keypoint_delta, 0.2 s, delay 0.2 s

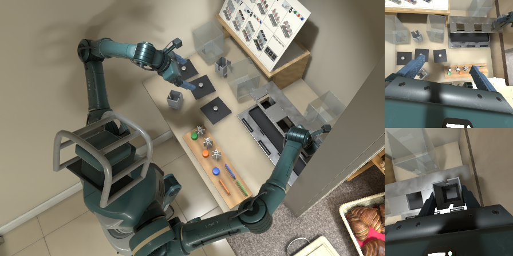R 334 1160 461, 43 87 25, 50 0 -87, 57. L -121 952 666, 54 82 16, 27 1 -96, 110. Base. Camera 1392, -10 90 42, 99 11 0

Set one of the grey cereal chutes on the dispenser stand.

R499528500504500494498499504 L500500500 B500500500
